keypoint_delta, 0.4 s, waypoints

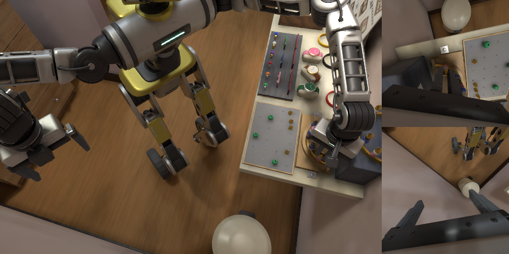R -340 541 222, 0 100 0, 82 0 57, 110. L 307 743 297, 0 100 0, -75 0 66, 12. Base. Camera 812, -8 88 47, 100 9 0

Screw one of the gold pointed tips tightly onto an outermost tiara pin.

R500500500 L500500500526500506474500494 B500500500
